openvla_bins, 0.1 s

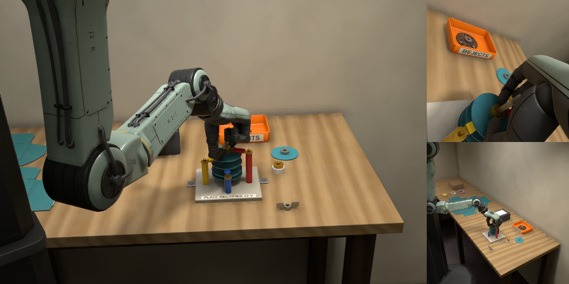R 36 25 1206, 10 86 50, 63 -44 63, 15, tips 22 31 128, 24 78 130, 8 53 78, -13 51 69. Base. Camera 1528, -5 -88 -47

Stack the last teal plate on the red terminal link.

128 127 127 128 128 128 33 128 129 128 128 128 128 128 128 129 128 128 129 128 128 128
